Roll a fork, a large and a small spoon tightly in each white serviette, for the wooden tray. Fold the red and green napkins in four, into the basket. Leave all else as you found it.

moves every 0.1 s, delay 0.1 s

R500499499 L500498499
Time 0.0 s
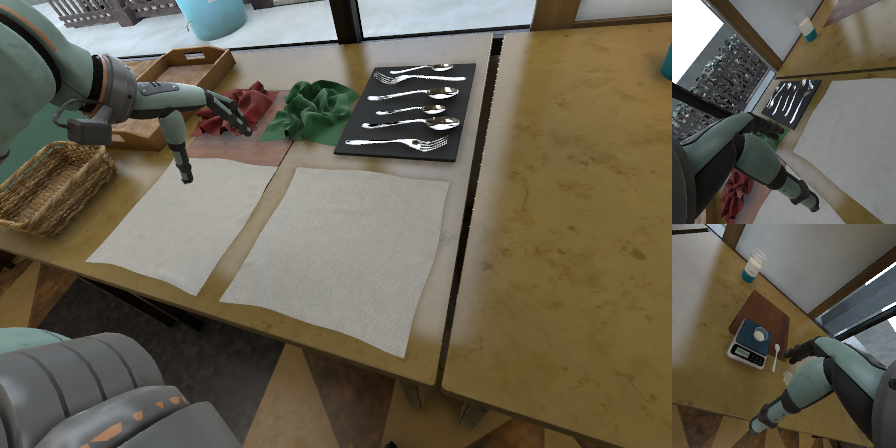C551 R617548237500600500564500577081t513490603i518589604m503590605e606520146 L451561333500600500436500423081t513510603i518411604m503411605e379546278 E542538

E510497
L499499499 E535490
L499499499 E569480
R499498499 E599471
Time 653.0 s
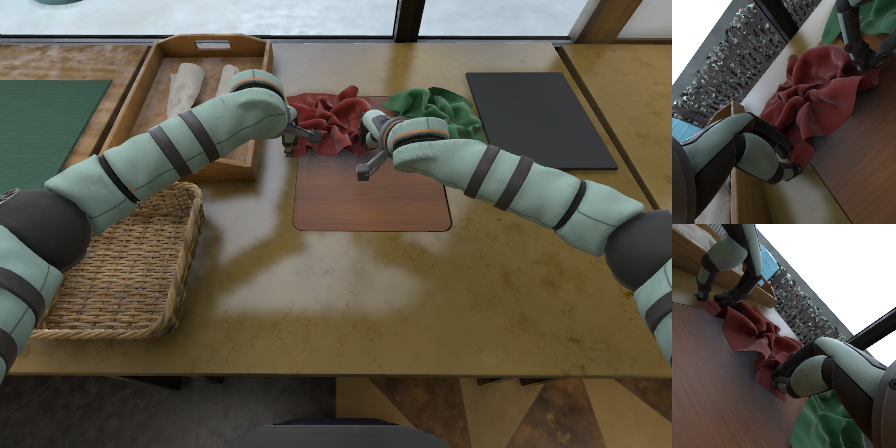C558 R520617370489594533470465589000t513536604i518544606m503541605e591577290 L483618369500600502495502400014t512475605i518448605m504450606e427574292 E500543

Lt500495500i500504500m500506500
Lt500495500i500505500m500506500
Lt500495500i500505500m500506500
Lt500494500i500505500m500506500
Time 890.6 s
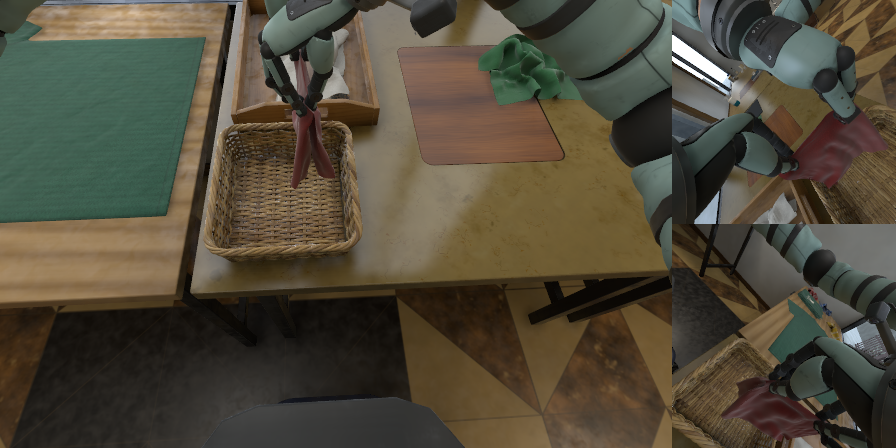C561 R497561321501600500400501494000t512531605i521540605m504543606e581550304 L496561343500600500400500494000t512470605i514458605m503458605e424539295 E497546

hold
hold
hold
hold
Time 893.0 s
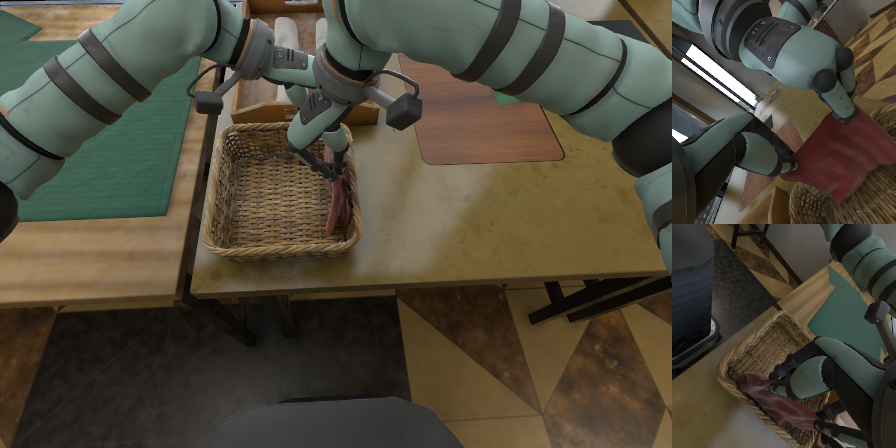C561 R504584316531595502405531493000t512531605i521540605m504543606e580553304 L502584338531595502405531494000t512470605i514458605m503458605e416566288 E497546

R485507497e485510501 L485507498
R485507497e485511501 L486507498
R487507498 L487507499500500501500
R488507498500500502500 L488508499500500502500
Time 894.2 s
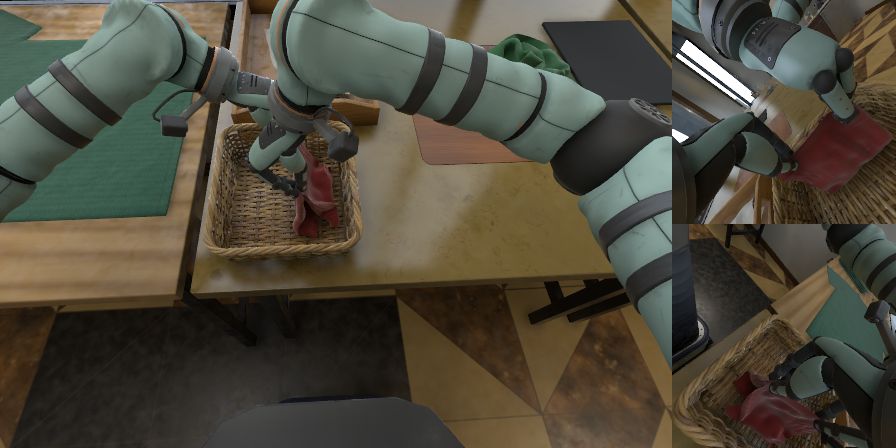C561 R493592315528596502404528494000t512531605i521540605m504543606e572559304 L491591337528596502404528493000t512470605i514458605m503458605e410569283 E497546

R499498498 L499499499
R494500498500500502500 L494500499500500501500
R489501498 L489501499499500502500
R487502498500500502500 L486502499499501503500
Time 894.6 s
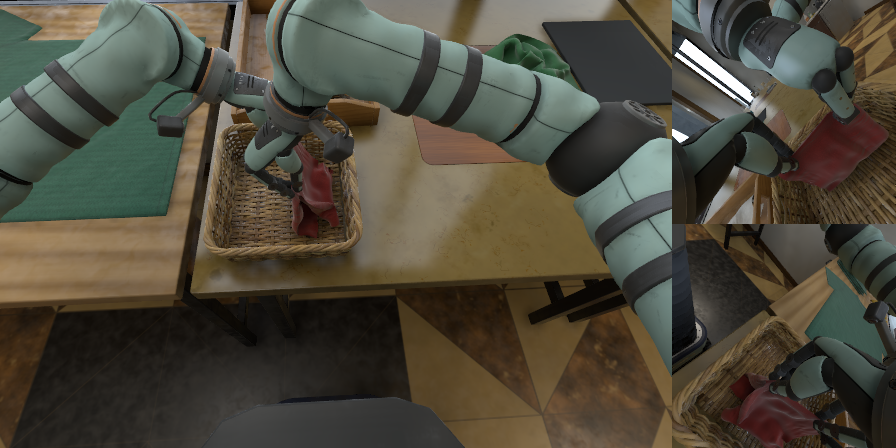C561 R490592315526596502404526493000t512531605i521540605m504543606e570560304 L489592337526596501404526493000t512470605i514458605m503458605e408569282 E497546

R486502498500500503500 L485502499
R486502498500500503500 L486502499500500502500
R486503498500500503500 L486503499500500503500
R487504498499500504500 L487504498500500504500
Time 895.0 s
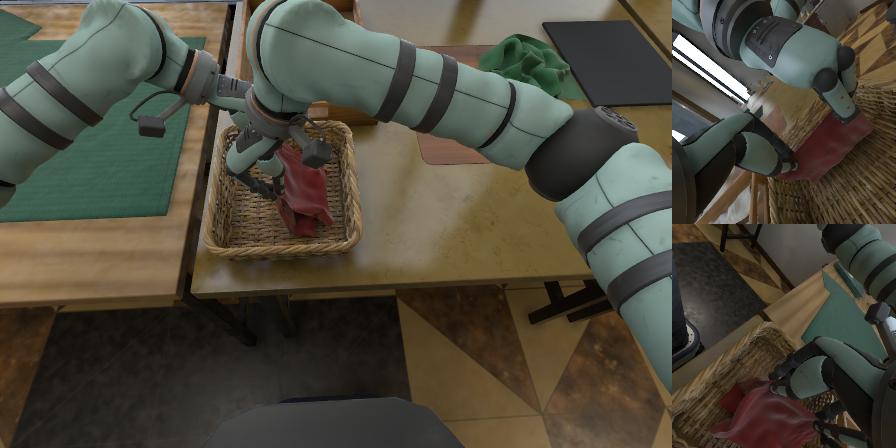C561 R484594315523597502403523493000t512531605i521540605m504543606e565562304 L482594336523597501403523494000t512469605i514458605m503458605e406568280 E497546

R489506497500500505500 L489506498500500505500
R490507498500501505500 L490506499500500505500
R490507498500500505500 L490506499500500505500
R490507498500500505500 L489507499500500505500
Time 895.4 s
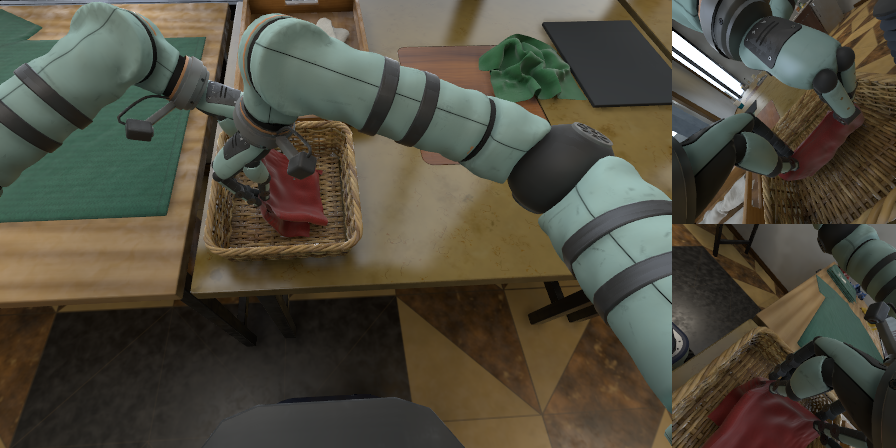C561 R478597314516599501402516493000t512531605i521540605m504543606e563567302 L477597336516599501402516494000t512469605i514458605m503458605e404567279 E497546

R491506498500500505500 L490506499500500504500
R495503498 L494503499500500503500
hold
hold
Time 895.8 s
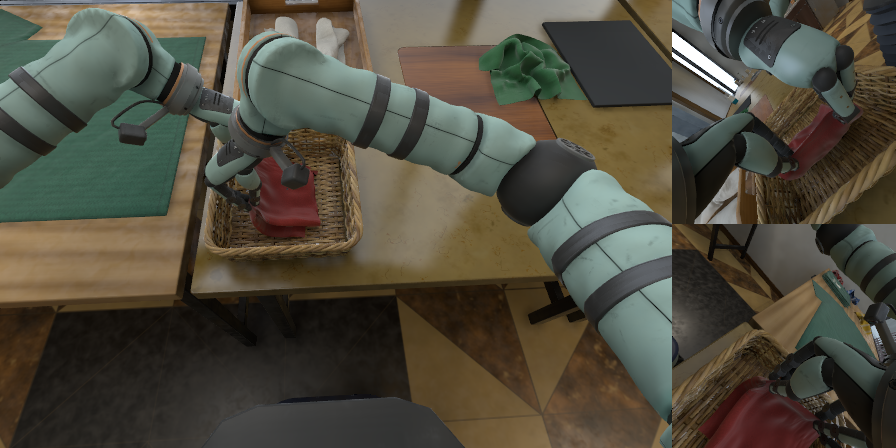C561 R476599314512599501401512493000t512531605i521540605m504543606e562570301 L474600336512599500401512494000t512469605i514458605m503458605e403567279 E497546

hold
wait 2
R501503499500501498500 L501502500500500498500
R502507499500501495500 L502506500501499495500
R502509499500500494500 L502508500501499494500
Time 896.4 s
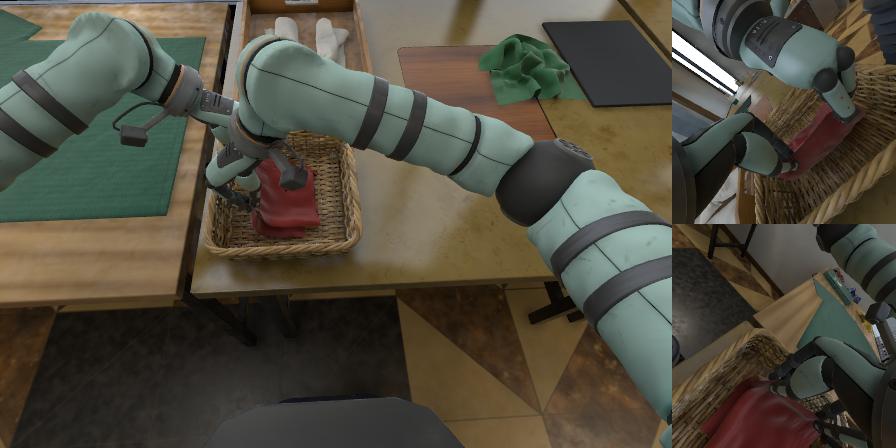C561 R476601314515599501401515494000t512531605i521540605m504543606e561569302 L474601336515599501401515493000t512469605i514458605m503458605e402569278 E497546

R503509498500500495500 L502508499501500494500
R505508498501500497500 L505508499
R507507498 L508506500
R508507499e504510496 L508506500
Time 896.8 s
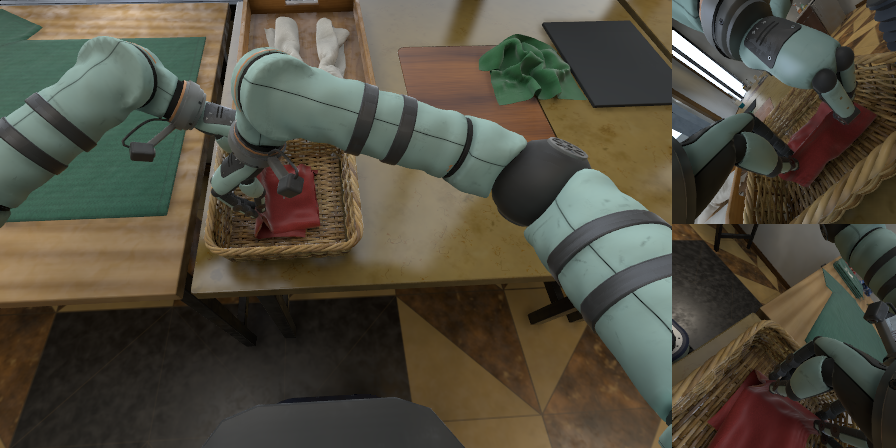C561 R478605314520598502402520494000t512531605i521540605m504543606e561570301 L477605336521598501402521493000t512469605i514458605m503458605e404573277 E497546

R508507499 L507507500
R507506499499500501500 L506506500500500501500
R506505499499500503500 L506504500500500503500
R505505499500500504500 L506504500500500504500
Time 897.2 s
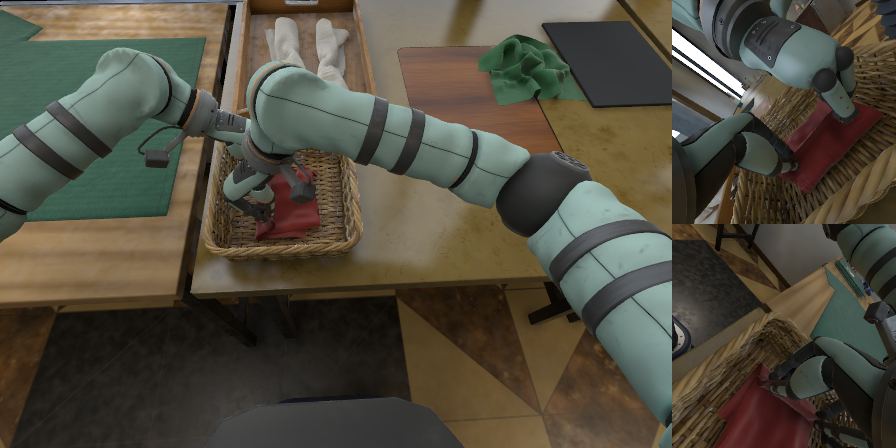C561 R480609315518598501402518493000t512531605i521540605m504543606e564574300 L479609336519598501402519493000t512469605i514458605m503458605e406574278 E497546

R505504498500500503500 L505504499500500503500
R504502498 L503501499
R502500498500500501500
hold
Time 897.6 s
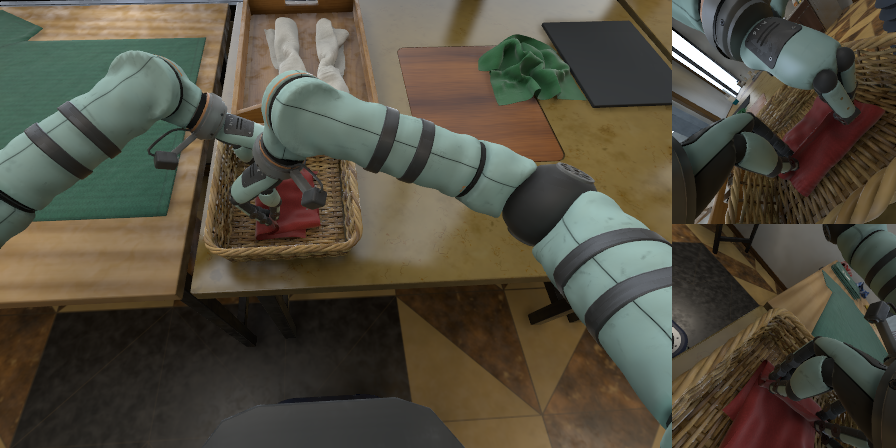C561 R481610315515599501401515493000t512531605i521540605m504543606e566576299 L480610336516599501402516493000t512469605i514458605m503458605e407574278 E497546

hold
R501491499 L501491500501500501500
R502484499 L502484500
R502481498 L502481499
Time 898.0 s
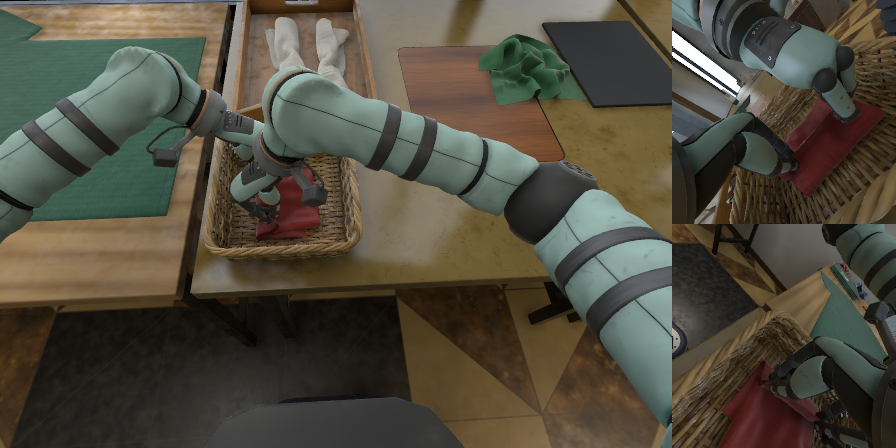C561 R481607315515599501401515493000t512531605i521540605m504543606e566574300 L480607336515599501401516493000t512469605i514458605m503458605e406573279 E497546

R502481498 L502481499
R502481499 L502481500
R503481499500500499500 L502481500
R506480499 L505480500
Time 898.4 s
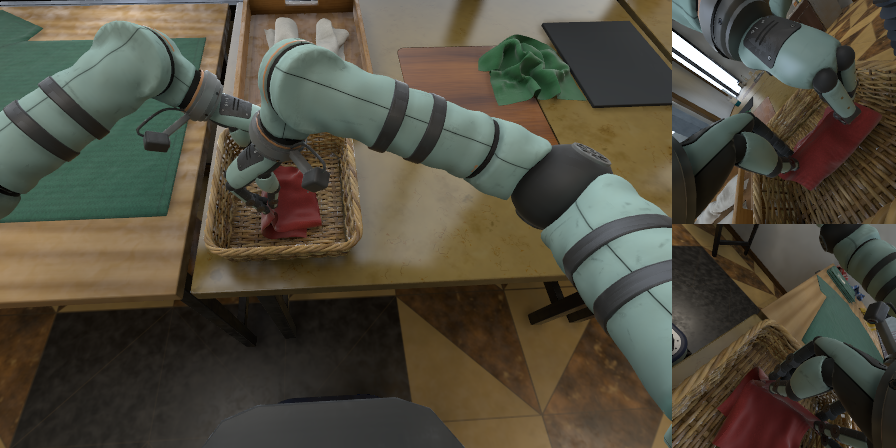C561 R482599315516599501401516493000t512531605i521540605m504543606e567569302 L481600336515599501401515493000t512469605i514458605m503458605e406569280 E497546

R509479499500500501500 L509478500500500501500
R511478499 L511478500
R512478499 L511477500
R511478499 L511477500
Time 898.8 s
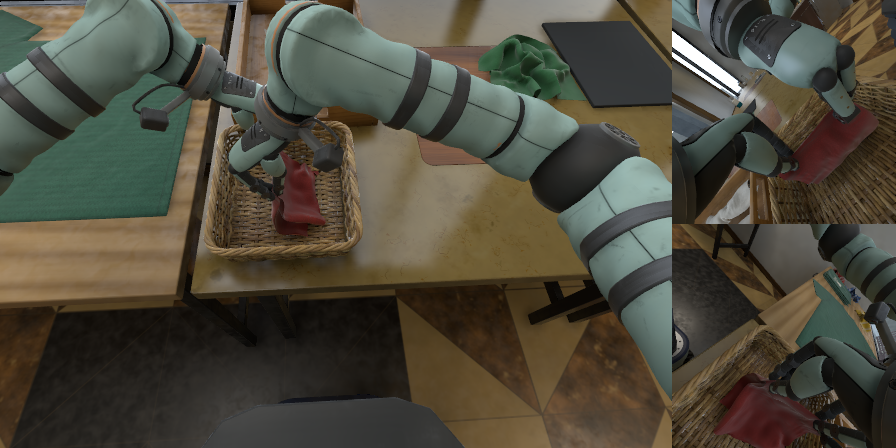C561 R486591315515599501401515493000t512531605i521540605m504543606e570564303 L484591337514599501401514493000t512469605i514458605m503458605e408564284 E497546

R510478499 L511478500500500501500
R510479499 L510478500
R511478499500501501500 L511478500
R513479499500500502500 L513478500500500501500
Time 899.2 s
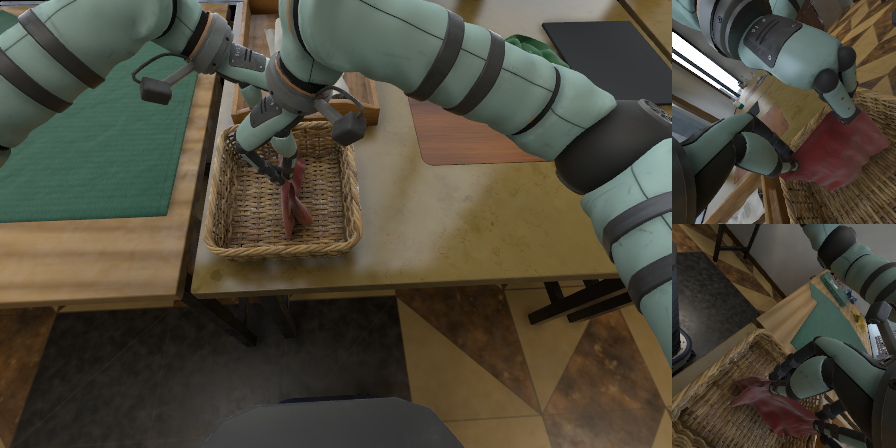C561 R490582315514599501401514494000t512531605i521540605m504543606e574558304 L489582337513599501401514493000t512469605i514458605m503458605e411558287 E497546

R515479499e511494500 L514478500
R515478499499500501500 L515478500500500502500
R515478499499500502500 L515478500
R515478499500500502500 L515477500501500502500
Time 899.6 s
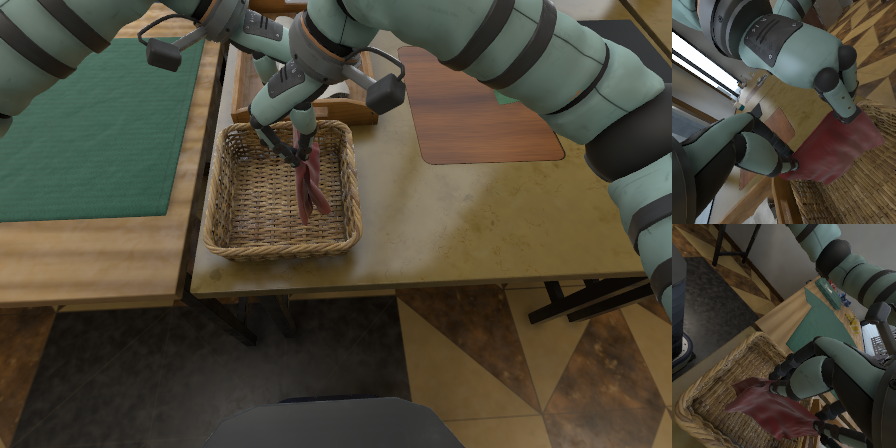C561 R496573316512599501401512493000t512531605i521540605m504543606e580553304 L495573337511599501401511493000t512469605i514458605m503458605e415552290 E497546

R515479499 L515478500
R515479499500500501500 L515478500500500502500
R515480499499500502500 L515480500
R518487500 L518487500
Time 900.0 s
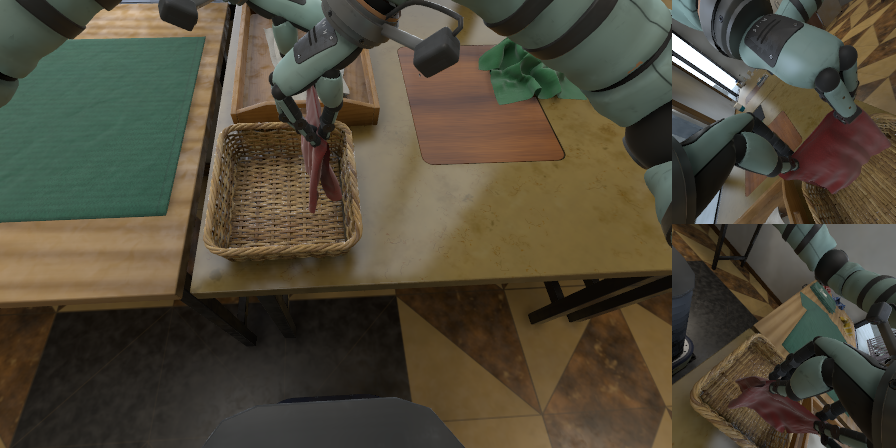C561 R503565316509600501401509493000t512531605i521540605m504543606e585549303 L501565338508600501401508493000t512469605i514458605m503458605e421545294 E497546

R522495500 L521494501
R523498500 L523497501e520495506
R523498500 L523498500
R523499499 L523498500
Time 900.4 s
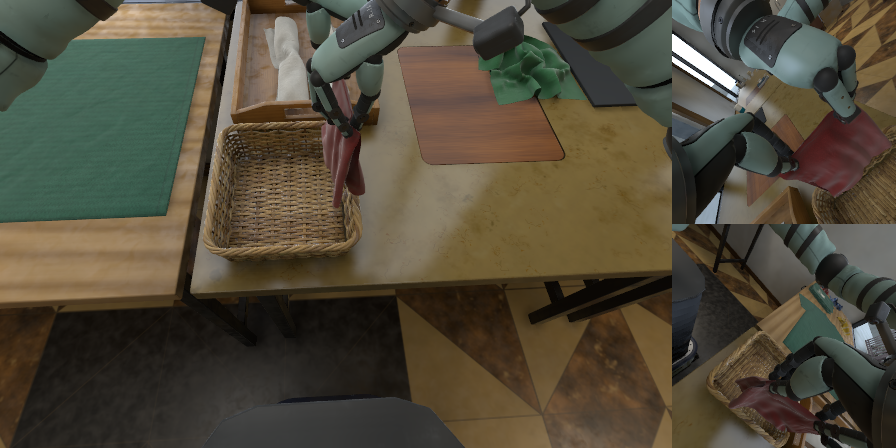C561 R512564317509600500401509493000t512531605i521540605m504543606e594548300 L511564338508600501401508493000t512469605i514458605m503458605e429543296 E497546

R523499499 L523499500
R522499500e516505492 L522499501
R521500500e514506492 L521499501
R516506500500501499500 L516505500
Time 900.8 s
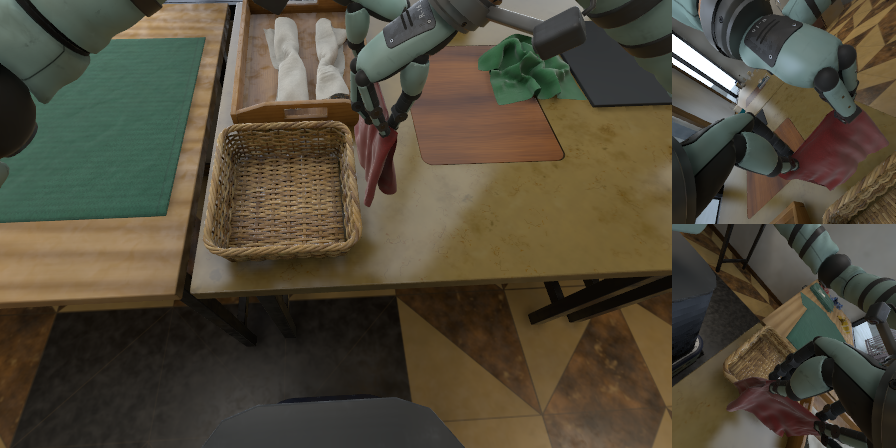C561 R522564317509600500401509493000t512531605i521540605m504543606e601550297 L520564339508600500401508493000t512469605i514458605m503458605e437542298 E497546

R510512499500501498500 L509512500501500499500
R506516499500500498500 L506516500501500498500
R505516499500500498500 L505516500500500498500
R506516499500500498500 L506515499500500498500
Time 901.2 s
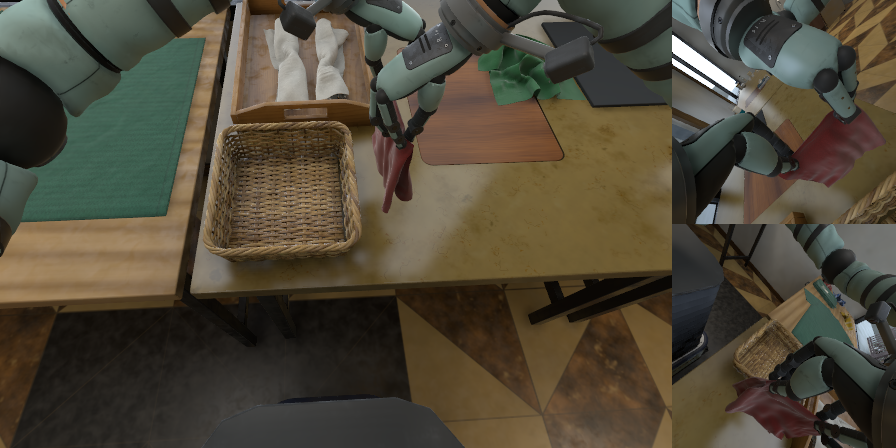C561 R526571318511599500401511494000t512531605i521540605m504543606e604553294 L525571339510599501401510494000t512469605i514458605m503458605e440547298 E497546

R507516499500500498500 L506516499501500498500
R507516499501500498500 L506516499501500498500
R506515499501500498500 L505515500500500498500
R503508499 L503508500
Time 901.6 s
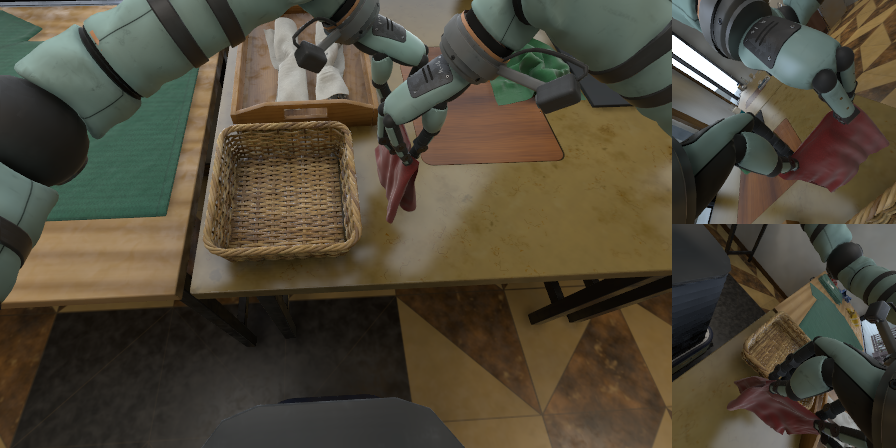C561 R529578318514599501401514494000t512531605i521540605m504543606e607557292 L527578340513599501401513494000t512469605i514458605m503458605e441552298 E497546

R500502499
L499499499
R499499498
hold
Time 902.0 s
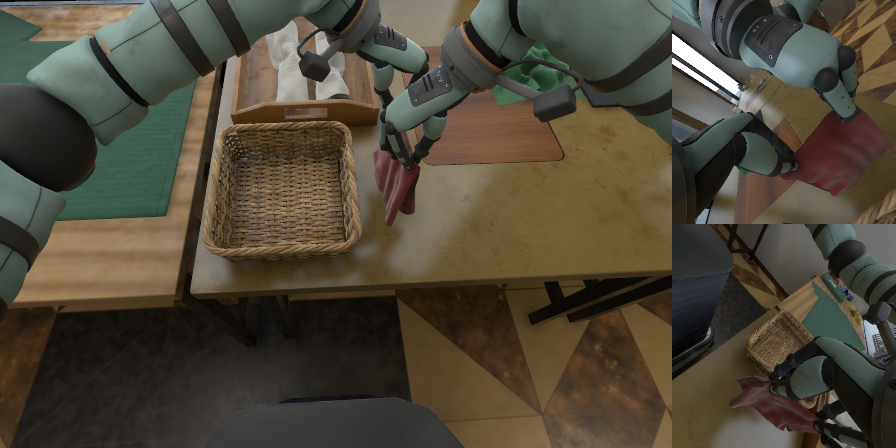C561 R529579318514599501401514493000t512531605i521540605m504543606e607558292 L528579340513599501401513493000t512469605i514458605m503458605e441553298 E497546

hold
hold
hold
hold
